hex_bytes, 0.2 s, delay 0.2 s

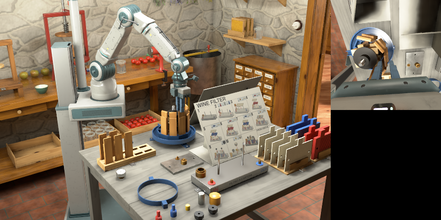R 58 694 1762, 0 100 -1, 54 -1 -84, 20. Base. Camera 882, -1 37 93, 100 2 0

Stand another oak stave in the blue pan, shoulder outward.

5CE8227FD7F58007FEC34800800800
